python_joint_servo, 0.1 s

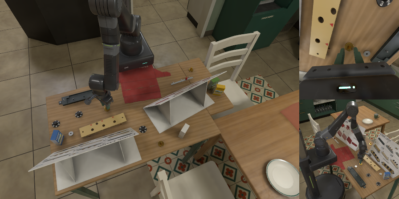R joints 30 51 103 0 26 28, 385 -265 845, 0 0 -100, -85 -52 0, 28. Torso joints 528. Base. Camera 967 -253 1770, -49 23 -84, 36 93 4
arm.servo_j([0.528, 0.897, 1.802, 0.006, 0.446, 0.489])
arm.gripper.move(0.028)
torso.move(0.528)
base.move(0.000, 0.000, 0.000)

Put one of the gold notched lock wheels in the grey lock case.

arm.servo_j([0.526, 0.939, 1.804, 0.007, 0.392, 0.463])
arm.gripper.move(0.025)
